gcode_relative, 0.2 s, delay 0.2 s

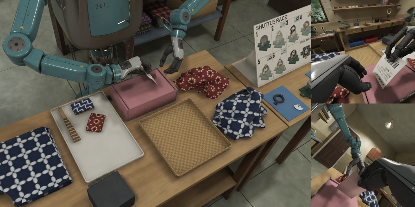R 461 -10 173, 1 68 -73, 12 73 68, 0, tips 15 43 124, 22 53 125, 4 55 125. L 452 96 140, -7 -55 -83, -100 1 8, 24, tips 15 -27 124, 21 -66 125, 4 -66 125. Base. Camera 1192 -489 1012, -51 39 -76, 53 84 7

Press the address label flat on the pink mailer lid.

T1 G91 G1 X-0.1 Y-14.2 Z-10.3
T2 G91 G1 X-2.6 Y-18.1 Z-6.0 A0.0 B0.1 C0.5 S23.8
